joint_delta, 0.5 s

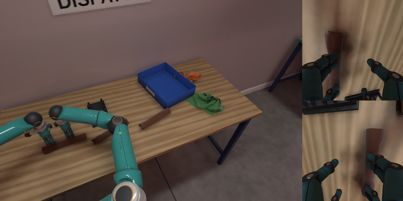R joints 109 38 -68 76 75 -87 -124, 629 -31 68, 29 2 -96, -95 -9 -29, 68, tips 0 -43 145, 12 42 146, -12 41 146. L joints 123 45 -94 81 -88 73 69, 622 71 69, 28 2 -96, 96 9 28, 69, tips 0 44 145, 12 -42 147, -12 -43 147. Torso joints 411. Base. Camera -136 -221 977, 63 -28 -72, -39 -92 1

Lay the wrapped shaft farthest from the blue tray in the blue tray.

R499500516505563439499496t500503500i500498500m500500500 L496503521502572551485495t500497500i500502500m500503500 B500500500
